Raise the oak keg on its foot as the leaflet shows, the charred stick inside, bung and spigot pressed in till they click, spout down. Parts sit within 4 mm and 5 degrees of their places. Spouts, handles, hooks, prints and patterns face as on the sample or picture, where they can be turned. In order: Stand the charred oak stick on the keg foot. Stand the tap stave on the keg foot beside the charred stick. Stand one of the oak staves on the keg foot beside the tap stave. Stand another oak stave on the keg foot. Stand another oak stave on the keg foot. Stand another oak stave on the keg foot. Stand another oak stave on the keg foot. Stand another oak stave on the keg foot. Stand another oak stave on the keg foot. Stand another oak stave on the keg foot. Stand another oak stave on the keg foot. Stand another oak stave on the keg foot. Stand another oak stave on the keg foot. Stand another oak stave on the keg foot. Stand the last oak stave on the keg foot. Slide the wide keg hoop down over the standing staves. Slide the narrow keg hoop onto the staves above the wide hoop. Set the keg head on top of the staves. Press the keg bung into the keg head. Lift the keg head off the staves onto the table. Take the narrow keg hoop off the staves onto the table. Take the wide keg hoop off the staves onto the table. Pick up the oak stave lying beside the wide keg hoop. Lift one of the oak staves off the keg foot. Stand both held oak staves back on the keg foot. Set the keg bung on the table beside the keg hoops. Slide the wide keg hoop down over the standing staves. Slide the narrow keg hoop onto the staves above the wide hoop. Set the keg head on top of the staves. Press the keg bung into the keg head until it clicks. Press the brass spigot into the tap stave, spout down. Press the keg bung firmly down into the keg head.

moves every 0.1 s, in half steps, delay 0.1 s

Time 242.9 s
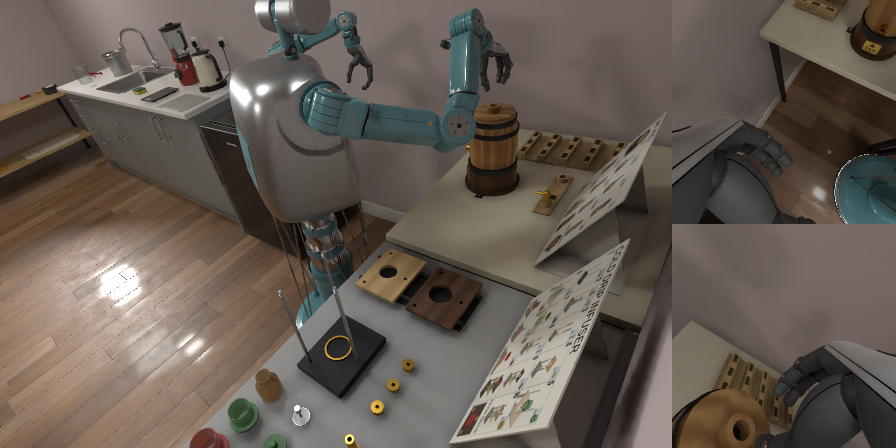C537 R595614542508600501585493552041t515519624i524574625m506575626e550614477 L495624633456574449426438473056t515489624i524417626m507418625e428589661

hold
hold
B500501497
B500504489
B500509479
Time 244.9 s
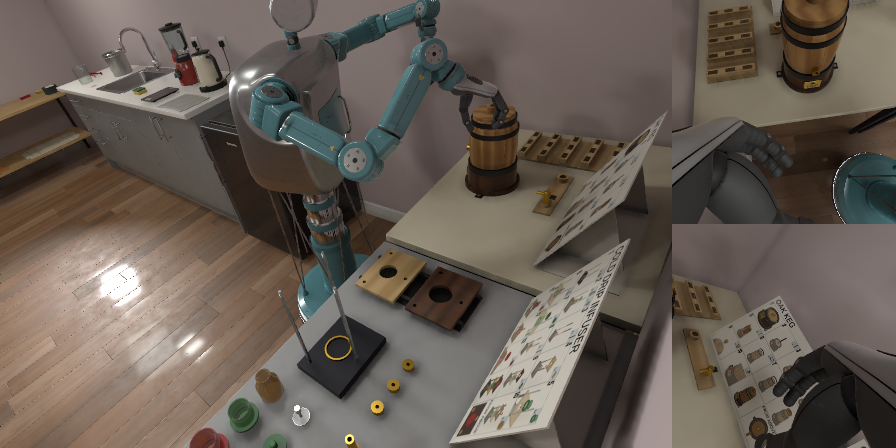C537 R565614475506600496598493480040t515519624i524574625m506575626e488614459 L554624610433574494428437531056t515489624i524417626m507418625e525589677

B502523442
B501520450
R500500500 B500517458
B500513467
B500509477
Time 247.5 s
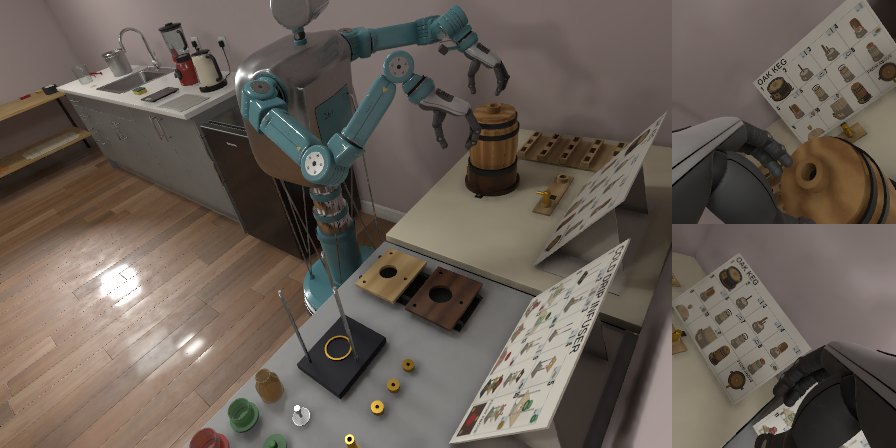C537 R550614462505600494592493460040t515519624i524574625m506575626e470614462 L593623547500600501414499551056t515489624i524417626m507418625e566592629

L515512477
L508508485
L503504492
hold
hold
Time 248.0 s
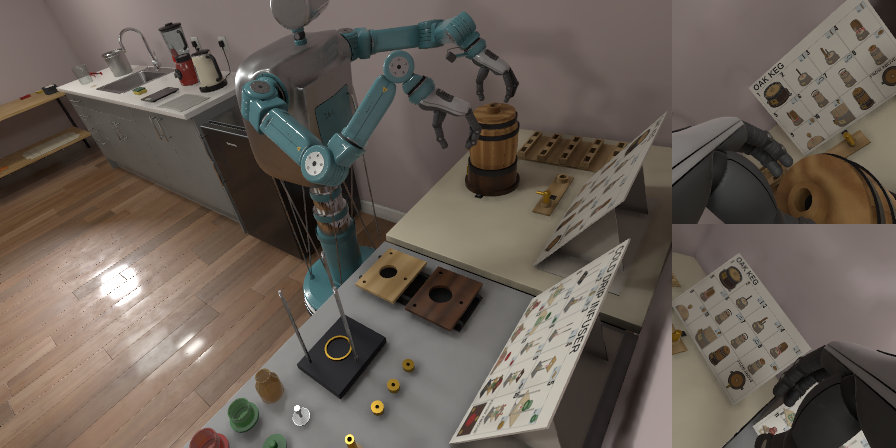C537 R550614462505600494592493460040t515519624i524574625m506575626e470614462 L596625542500600500414500551056t515489624i524417626m507418625e567593626

L499508503t500496500i500502500m500503500
L500516504t500493500
L500526504t502474496i499512499m499512498
L502530504t500499500i500503500m500502500
L501528502
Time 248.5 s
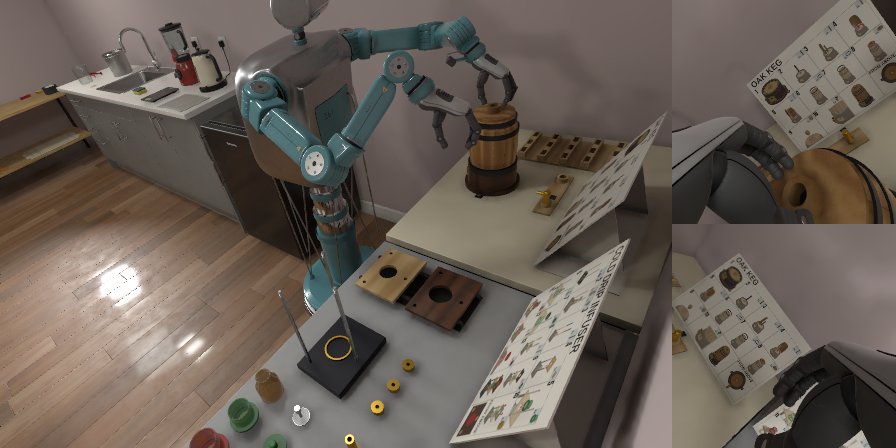C537 R549614463505600494592493460040t515519624i524574625m506575626e470614462 L596630543500600500414500551036t516475623i524424625m506425625e566595627

L498524501500500500500t499513502
hold
Lt500502500
hold
Lt500499500
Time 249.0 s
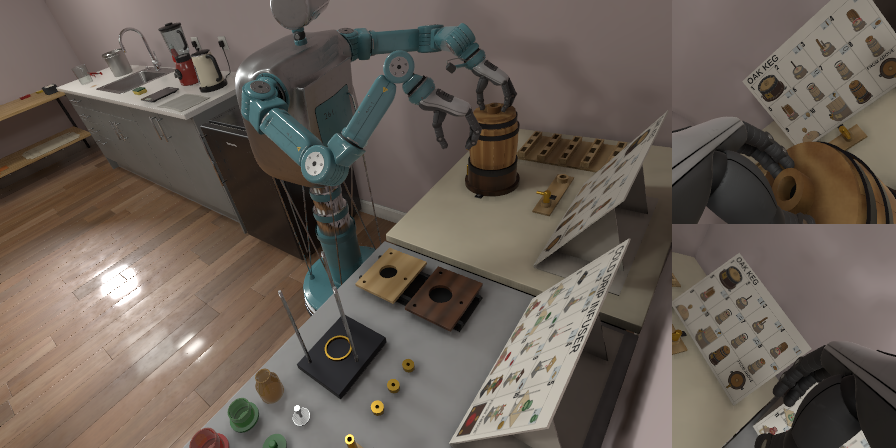C537 R549614463505600494592493460040t515519624i524574625m506575626e470614462 L596633543500600500414500551048t515485624i524422626m507422625e566597627

Lt500496500i500504500m500503500
Lt500494500i500506500m500505500
hold
Lt500495500i500506500m500505500
Lt500496500i500506500m500505500
Lt500496500i500506500m500505500
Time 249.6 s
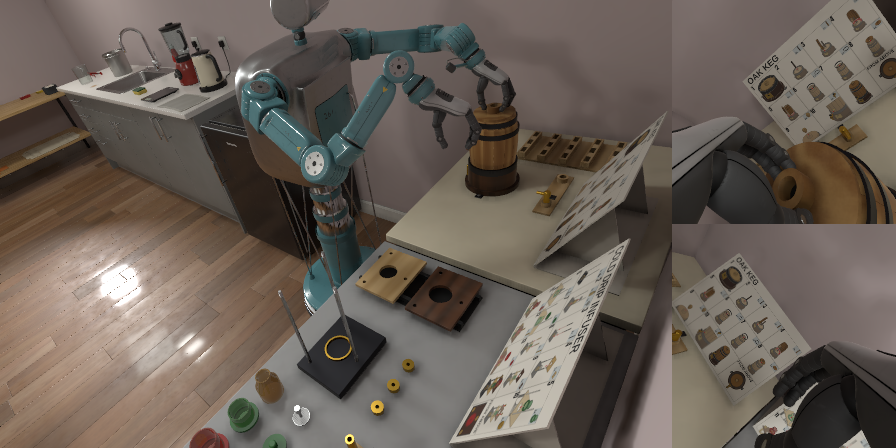C537 R550614462505600494592493460040t515519624i524574625m506575626e470614462 L596633543500600500414500551036t515479625i524429626m507428625e566597627

Lt500499500i500502500m499500500
Lt501494499i499504499m500501499
L500502500t501488497i499506498m500504498
Lt501484496i499508498m500506498
hold
Li499509498m500507499
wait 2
L500498500
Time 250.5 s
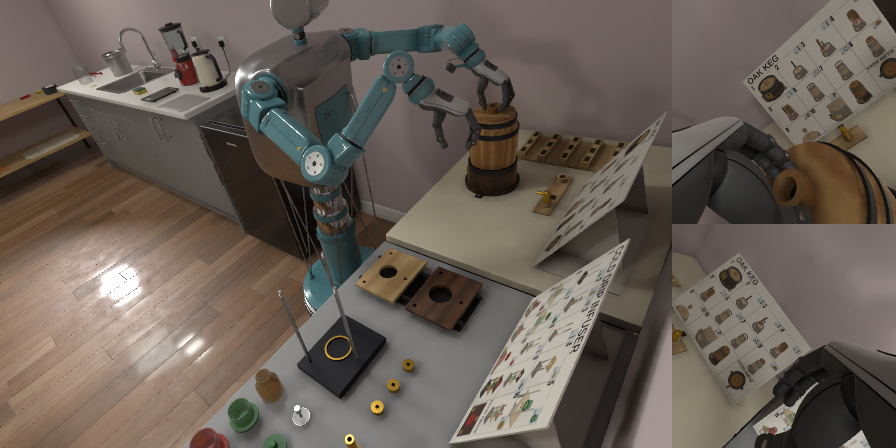C537 R550614463505600494592493460040t515519624i524574625m506575626e470614462 L596633543500600500414500551032t515477624i524431626m507430625e566597627

L500496500
L500492500
L500490500
L500486500
L500484500
L500484500
